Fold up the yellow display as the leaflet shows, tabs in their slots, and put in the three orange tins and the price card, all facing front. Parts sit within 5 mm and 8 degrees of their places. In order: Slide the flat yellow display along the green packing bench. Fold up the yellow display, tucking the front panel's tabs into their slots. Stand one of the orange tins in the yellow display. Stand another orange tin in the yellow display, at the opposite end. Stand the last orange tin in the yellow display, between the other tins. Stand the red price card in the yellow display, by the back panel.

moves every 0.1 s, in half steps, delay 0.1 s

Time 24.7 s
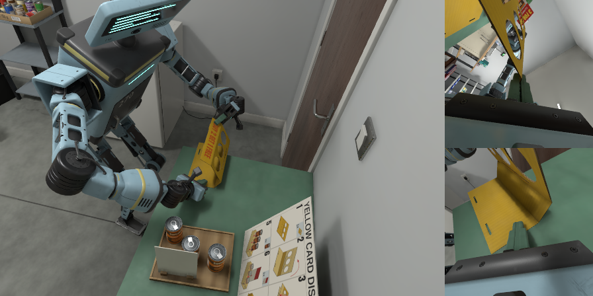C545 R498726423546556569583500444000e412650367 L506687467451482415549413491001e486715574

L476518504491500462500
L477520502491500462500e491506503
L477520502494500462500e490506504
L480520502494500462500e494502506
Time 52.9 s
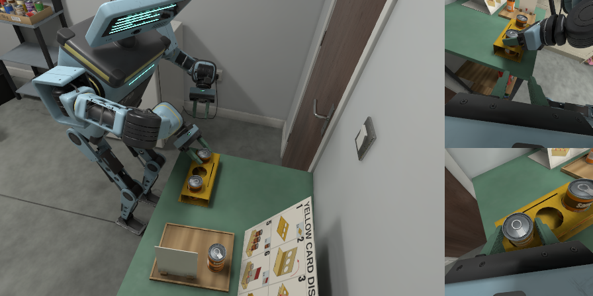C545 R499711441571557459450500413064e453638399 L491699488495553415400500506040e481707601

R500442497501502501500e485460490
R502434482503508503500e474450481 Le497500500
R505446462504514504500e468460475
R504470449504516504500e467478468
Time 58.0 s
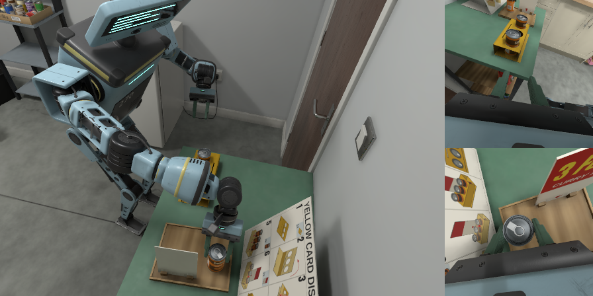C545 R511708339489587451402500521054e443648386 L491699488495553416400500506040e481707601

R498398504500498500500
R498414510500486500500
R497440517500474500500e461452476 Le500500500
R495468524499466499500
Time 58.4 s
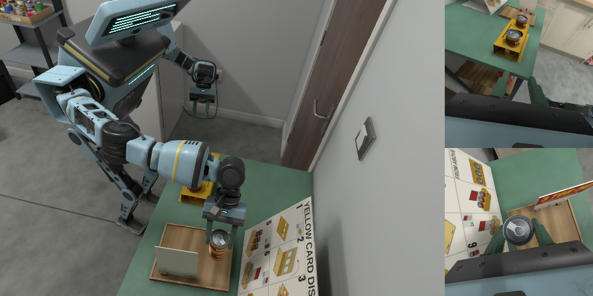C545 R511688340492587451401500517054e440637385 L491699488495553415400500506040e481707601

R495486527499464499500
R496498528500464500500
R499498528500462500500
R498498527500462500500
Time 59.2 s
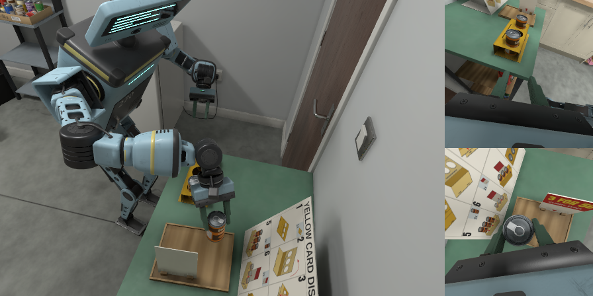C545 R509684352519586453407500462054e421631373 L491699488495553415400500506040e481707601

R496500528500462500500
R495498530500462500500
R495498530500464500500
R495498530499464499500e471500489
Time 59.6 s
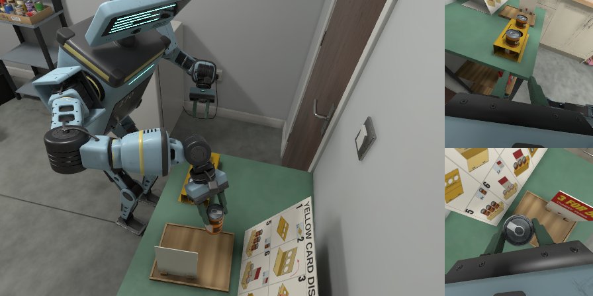C545 R508684358531587461421500438054e414632370 L491699488495553415400500506040e481707601

R496500528499462499500e471502489
R496500528500462500500e475504491
R496498528500462500500e479504492
R495500530500462500500e479506492
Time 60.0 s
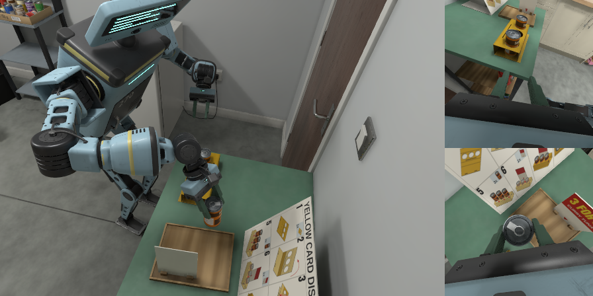C545 R508683365541586471442500419054e409633368 L491698488495553415400500506040e481707601

R496498531500462500500
R495498530500464500500
R495500530500464500500
R495498530500462500500
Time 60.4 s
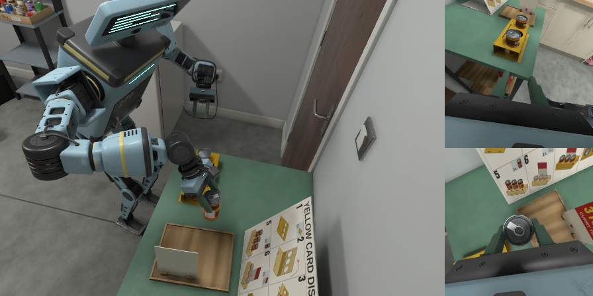C545 R507684371547586483467499406054e404634366 L491699488495553415400500506040e481707601

R495500530500462500500
R495498530500462497500
R492498530499464499500
R492498530500464500500
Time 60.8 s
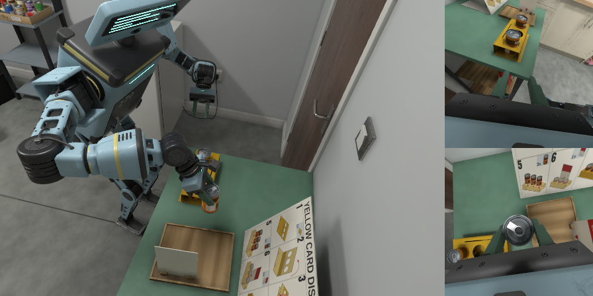C545 R506684378550586497495500400054e401636365 L491699488495553415400500506040e481707601

R494500531500462500500e497498500
R495500530500462500500
R495498527500466500500
R497498517500478500500
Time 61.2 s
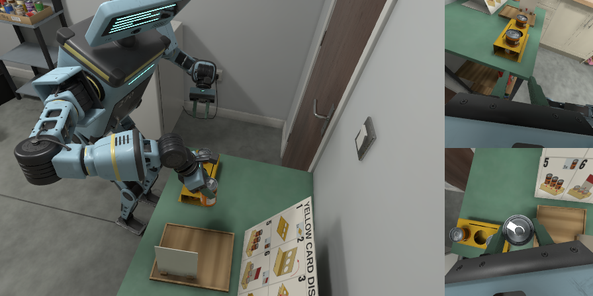C545 R504684384549586511523500403054e400637365 L491699488495553415400500506040e481707601

R498498507
hold
hold
R497500511500484500500
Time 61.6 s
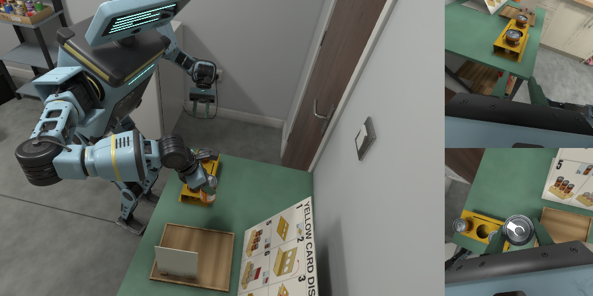C545 R503684387547587516532500405054e401637365 L491699488495553415400500506040e481707601

R495500524500468500500
R494498531500462500500
R494498531500464500500
R494498531499464499500
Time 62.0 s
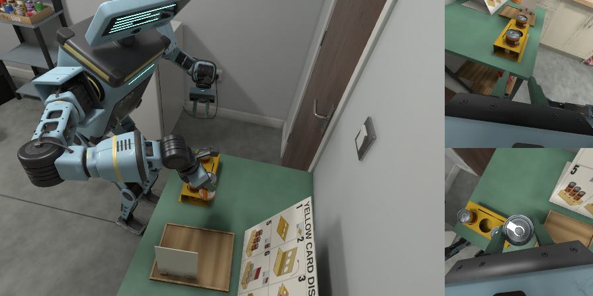C545 R502684391543587525550500413054e402638365 L491699488495553415400500506040e481707601

R492500530499462499500
R494498528500462500500
R492500530500462500500
R492500530500462500500
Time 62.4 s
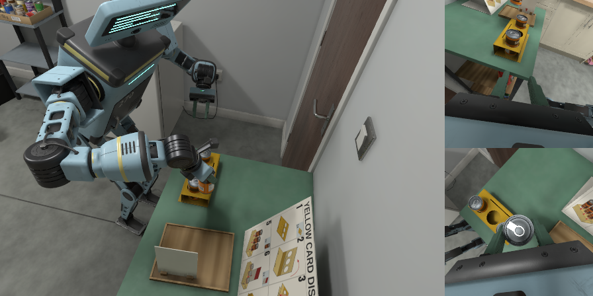C545 R501684397535587535572499430054e405640365 L491699488495553415400500506040e481707601

R492498530500464500500e521498505
R492498530500464500500e522496506
R491500528500462500500e521500508
R492500530500462500500e528502509
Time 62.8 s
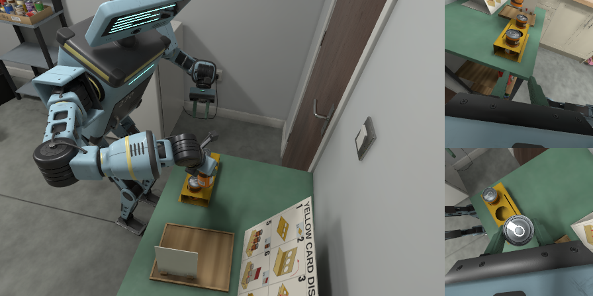C545 R499684404524587544588500453054e410640367 L491699488495553415400500506040e481707601

R492498530500464500500e525502509
R492500530500464500500e529504511
R494498528500462500500e528500512
R492498530500462500500
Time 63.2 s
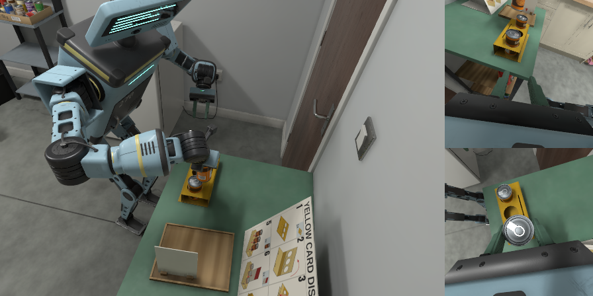C545 R497684410510587549598500479054e415641369 L491699488495553415400500506040e481707601

R492500530500462500500
R492500530500462500500
R492500527500464500500
R492500527499464499500
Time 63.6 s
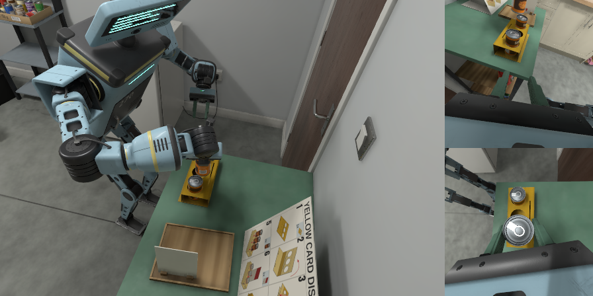C545 R496684416496587550600500508054e422641372 L491699488495553415400500506040e481707601

R492500527500462500500
R492498530500462500500
R494502528500464500500e531494521
R494516525500466500500
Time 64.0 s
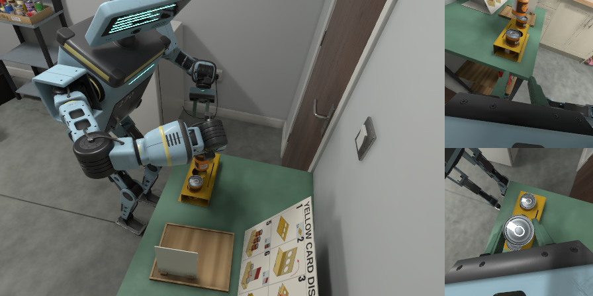C545 R494684422482587546593500536054e429641376 L491699488495553415400500506040e481707601

R492534521500468500500
R495552513500480500500
R500554506
R500536500
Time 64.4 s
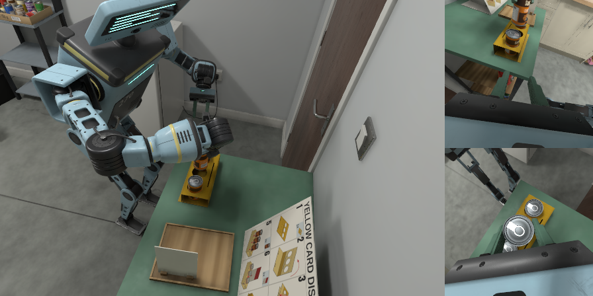C545 R493691427472587541583500555054e434644379 L491699488495553415400500506040e481707601

hold
hold
hold
hold
hold
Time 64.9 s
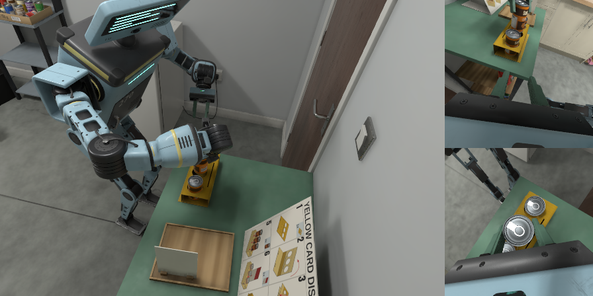C545 R493695427472587541583500555054e434646379 L491699488495553415400500506040e481707601

R500500500
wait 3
R497510497
R496520496
R496522496
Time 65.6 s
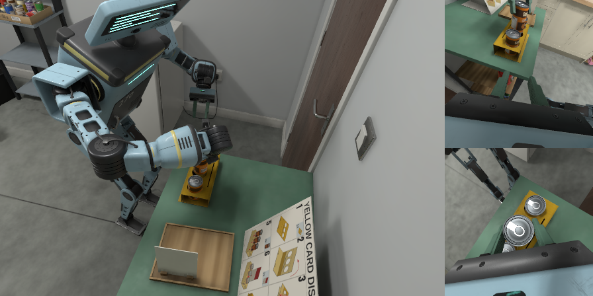C545 R492697426472587541583500555054e434647379 L491699488495553415400500506040e481707601

R499518499
R500514500
R501512501
hold
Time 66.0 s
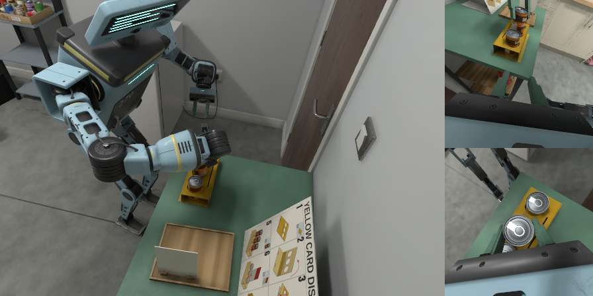C545 R492701426472587542583500555054e434649378 L491699488495553415400500506040e481707601

R500502500
hold
hold
R500520500500502500500
R500538500
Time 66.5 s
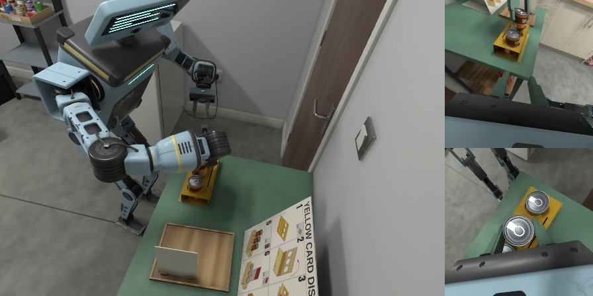C545 R492702426473587542583500555054e434649378 L491699488495553415400500506040e481707601

R499544499500500500500e504514502
R500538500
R500530500
R500522500500500500510
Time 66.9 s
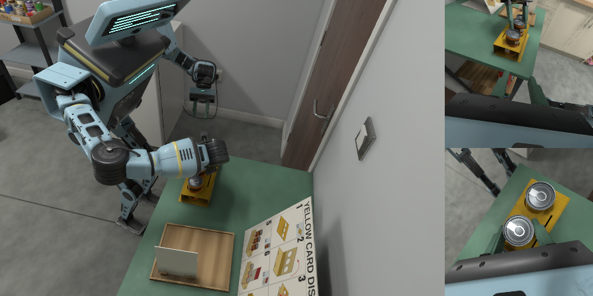C545 R492711426473587542583500555054e434653378 L491699488495553415400500506040e481707601

hold
R500504500
hold
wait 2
R500468500
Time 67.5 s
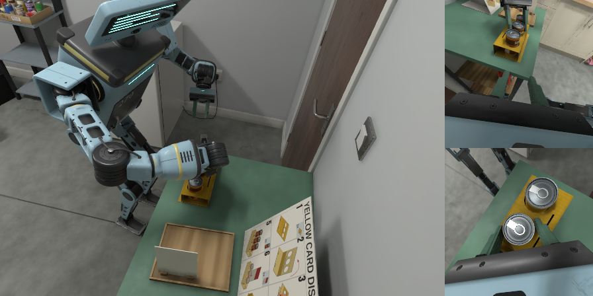C545 R492713426473587542583500555064e434654379 L491699488495553415400500506040e481707601

R500434500
R499408496500504500500
R496398493501506501500e489448494
R495392486503510500500
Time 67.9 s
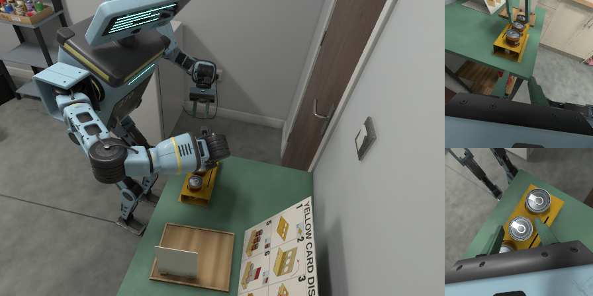C545 R492701426473587542584500554064e433649378 L491699488495553415400500506040e481707601

R495396480503514500500
R494414473504522502500
R492438466507530502496
R492464460508536500500
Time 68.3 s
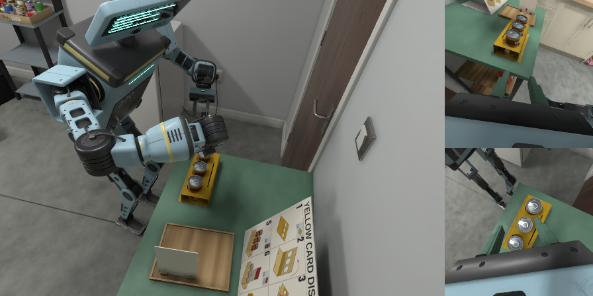C545 R491680422478586546590499544064e429640376 L491699488495553415400500506040e481707601

R492484460508538500496
R492494460507536502500
R492498460508536500500
R492500460508536500500e445502477
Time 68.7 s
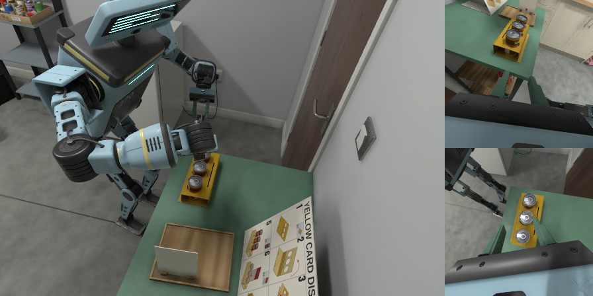C545 R489674413492583555598498518057e418640370 L491699488495553415400500506040e481707601

R491500459508536500496
R494498459508536500500
R494498459507536499497
R493498457506536500500
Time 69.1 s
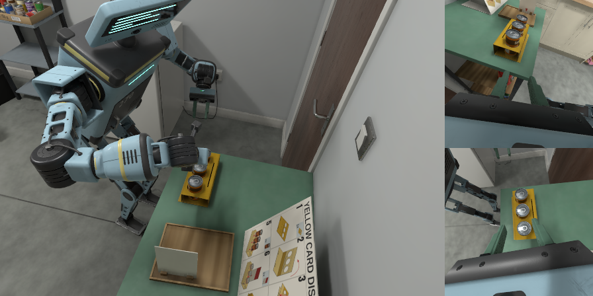C545 R488674404508579561599497490053e407641366 L491699488495553415400500506040e481708601

R493498457507536502500
R493498457508538500500
R493500457507538499496
R493500457507536499500
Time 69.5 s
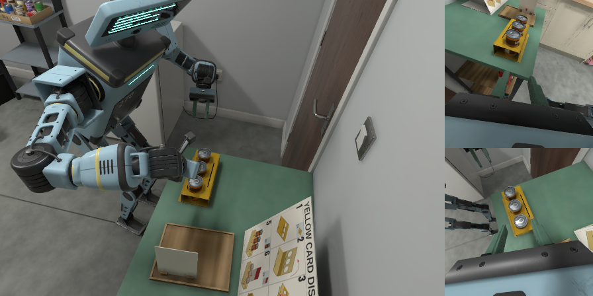C545 R487674395525576560593499463050e396643363 L491699488495553415400500506040e481708601

R493498457506536497497
R494498459504536496500
R494498459504536493500
R493500457504536493500
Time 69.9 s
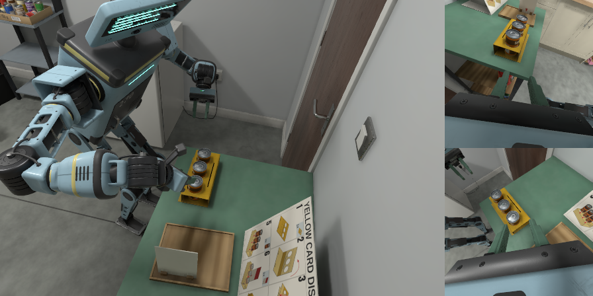C545 R485674386543573554579499439043e385645362 L491699488495553415400500506040e481708601

R493500457504536493496
R494500456503536494500
R494498456503538494497
R491498456504538493500
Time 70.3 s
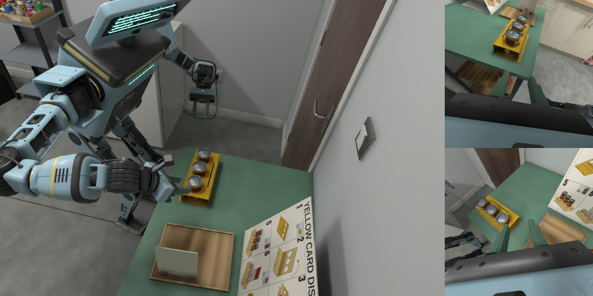C545 R484673377560569542559497420039e375647363 L491699488495553415400500506040e481708601

R490500457504536493500
R491500456503536494500
R491500456503536494496
R491500456504536493500
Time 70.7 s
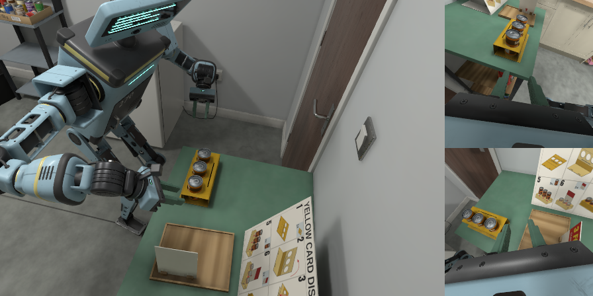C545 R482673367572564525535497406036e366649364 L491699488495553415400500506040e481708601

R490502454504538493500
R488510453503538494500
R488518453503536494500
R490530457502532496500
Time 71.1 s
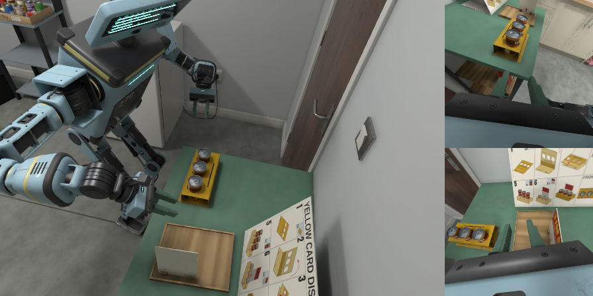C545 R480674358580560505507499400032e360650366 L491699488495553415400500506040e481708601

R492536463502526496497
R496526479500516497497
R499510493499506499497
hold
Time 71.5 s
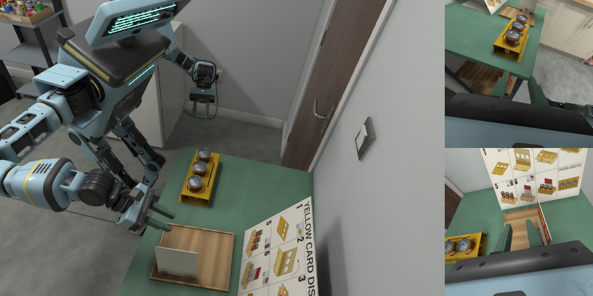C545 R479680350581557491489500401029e357651367 L491699488495553415400500506040e481708601

hold
hold
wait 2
R499500476499500501500
R497504450496500501500
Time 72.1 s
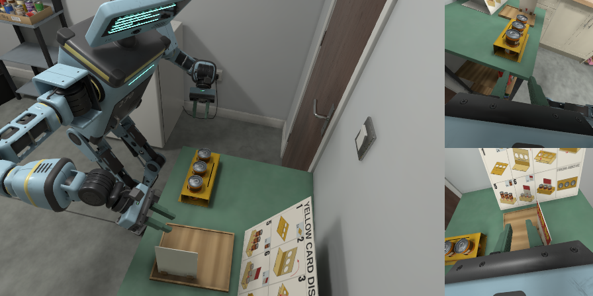C545 R479680350581557490488500401029e357651367 L491699488495553415400500506040e481708601

R496518435494500500500
R499530435494500500500
R503540453
R508546479
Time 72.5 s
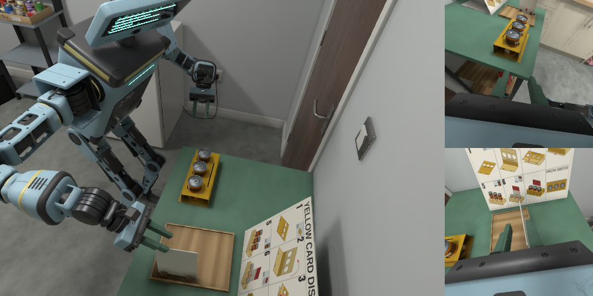C545 R478685337581557488488496401029e359651366 L491699488495553415400500506040e481708601

R507548493
R504544496
R503528497
hold
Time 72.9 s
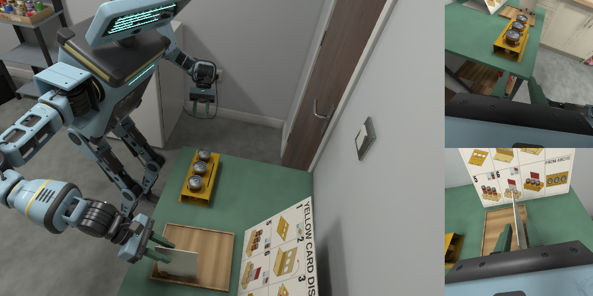C545 R480695335581557488488496401029e362652365 L491699488495553415400500506040e481708601

hold
R499498501500500500495
hold
R500500500500500500495
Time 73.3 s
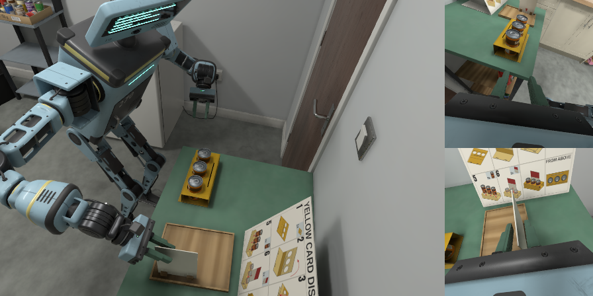C545 R480695335581557488488496401024e362652365 L491699488495553415400500506040e481708601

hold
R500500500500500500495
R500500500
R500500500500500500495
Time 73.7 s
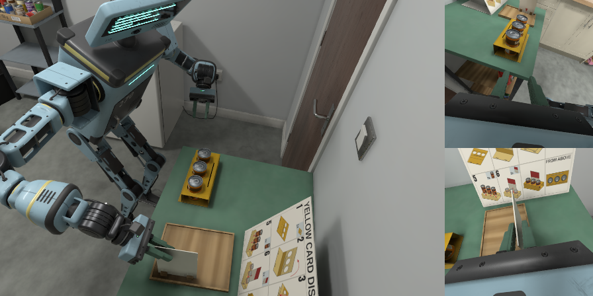C545 R480695335581557488488496401014e362652365 L491699488495553415400500506040e481708601

hold
R500500500500500500497
hold
R500500500500500500497
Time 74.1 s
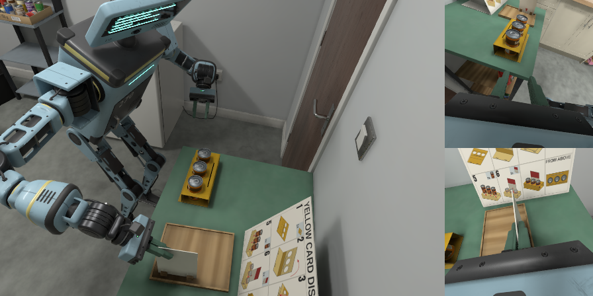C545 R480695335581557488488496401002e362652365 L491699488495553415400500506040e481708601

hold
hold
R500472503500500500505
R501440504
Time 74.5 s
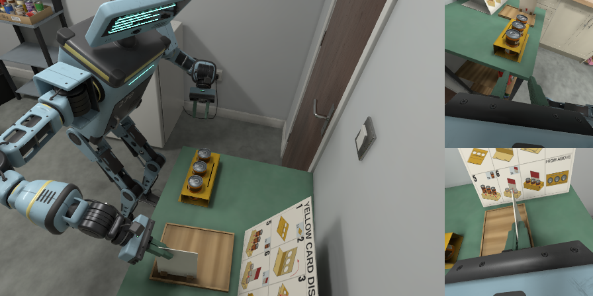C545 R480694335581557488488496401001e362652365 L491699488495553415400500506040e481708601

R500414503503500500500
R501406504507498499500
R508416523507486499500
R516436548504474499500
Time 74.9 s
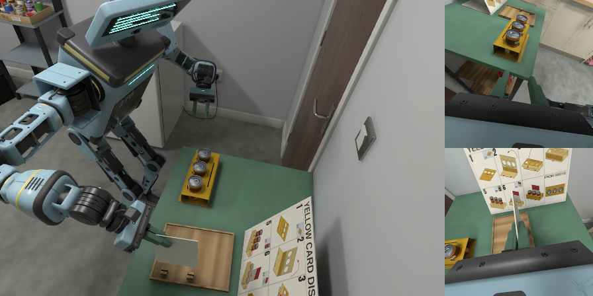C545 R480676336582557491490499401001e361651366 L491699488495553415400500506040e481708601

R522464564503468500500
R524486571500464500500
R524498571500462500500
R522502573500462500500
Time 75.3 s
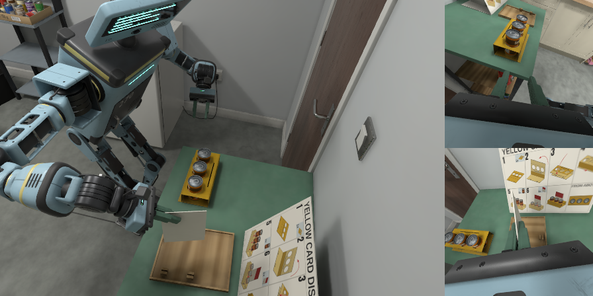C545 R484669350581557512514500401002e365650364 L491699488495553415400500506040e481708601

R522500573500464500500
R522500573500464500500
R519500573501462499500e537494492
R519500573501462499500
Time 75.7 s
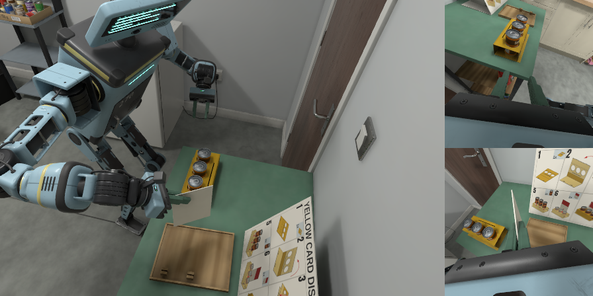C545 R489670366574558534541500409002e372650363 L491699488495553415400500506040e481708601

R521498571499462499500
R521500571500462500500
R521500571500464500500
R521500574500464500500
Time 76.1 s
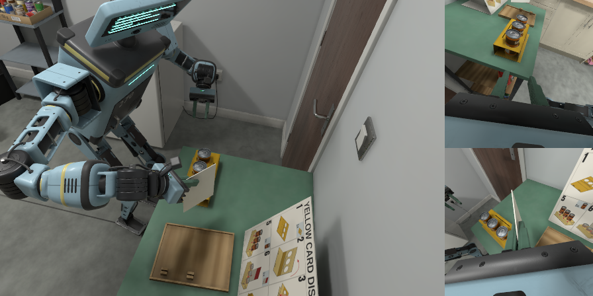C545 R493669381562557554565500424002e381649362 L491699488495553415400500506040e481708601

R519500573500464500500
R519500573500462500500e562496504
R521500571500462500500e563494509
R521498571500464500500
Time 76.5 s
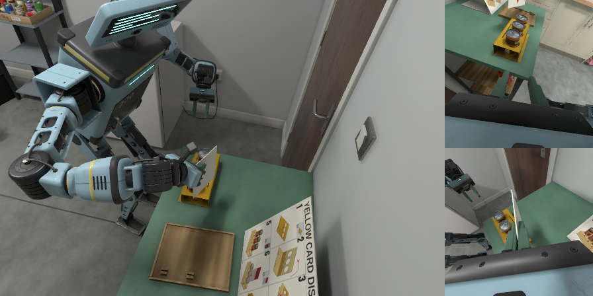C545 R497670397545557569584500445002e394649363 L491699488495553416400500506040e481708601

R520498570501464499500
R518506571500464500500
R517512567499464499500
R514526561500468500500
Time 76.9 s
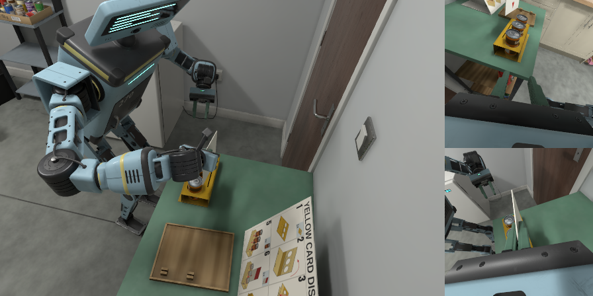C545 R501670412524557578595500470002e409649366 L491699488495553416400500506040e481707601

R506540538500480500500
R497548514e507514502
R494534503
hold
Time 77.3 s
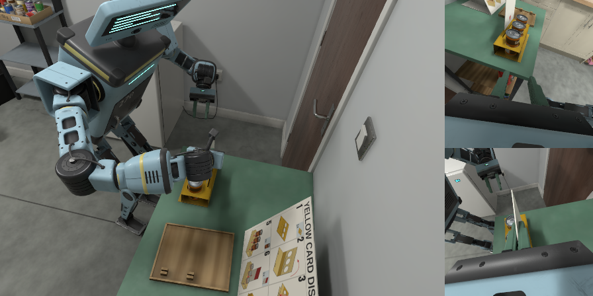C545 R502679419514557581598500483002e417653369 L491699488495553416400500506040e481707601

R500498500500500500500
hold
hold
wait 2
R507510507497500500500
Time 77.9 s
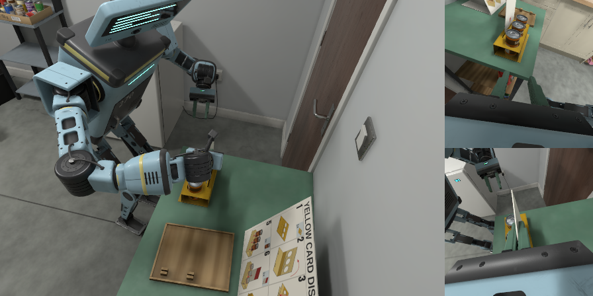C545 R502679419514557581598500483002e417653369 L491699488495553415400500506040e481707601

R512518513493500501500
R510518510
R504514504
R500514500499500501500
